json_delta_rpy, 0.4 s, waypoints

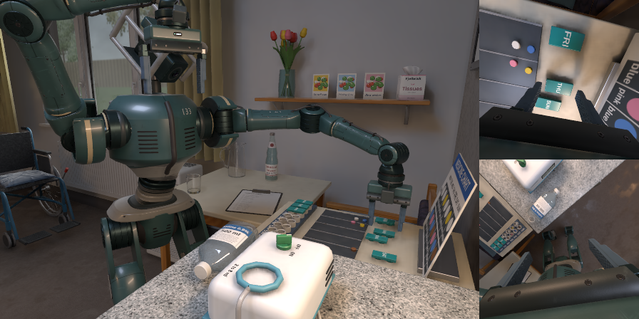R 347 -63 1284, 0 0 -100, 0 -100 0, 110. L 534 489 898, 0 0 -100, 90 43 0, 66. Base. Camera 999 -333 1287, -81 54 -23, 56 83 0

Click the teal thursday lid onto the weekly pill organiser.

{"right": {"position": {"x": 0.0, "y": 0.0, "z": -0.1}}, "left": {"position": {"x": -0.1, "y": 0.0, "z": -18.2}, "rotation": {"roll": 0.3, "pitch": -0.4, "yaw": 0.5}}, "base": {"forward": 0.1, "left": 0.0, "turn_left": 0.0}}
